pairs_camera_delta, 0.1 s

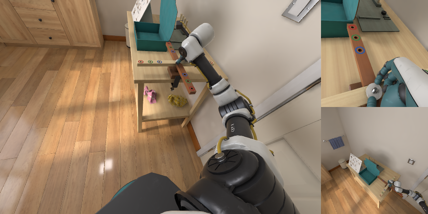R 100 -253 661, -46 46 76, 43 -63 64, 14, tips 17 25 107, 18 65 108, 6 44 68, -10 41 60, -22 41 54. Base. Head -40 42. Camera 435, 15 -60 -79

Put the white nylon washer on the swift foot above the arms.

position x=+0 y=+0 z=+0 grip=+1 thumb thumb_x=+0 thumb_y=-1 thumb_z=+0 index index_x=+0 index_y=+1 index_z=+0 middle middle_x=+0 middle_y=+0 middle_z=-1 ring ring_x=+0 ring_y=+1 ring_z=+0 little little_x=+1 little_y=+0 little_z=+0 | base forward=+0 left=+0 turn_left=+0.0 | head pan=+0.1 tilt=+0.0
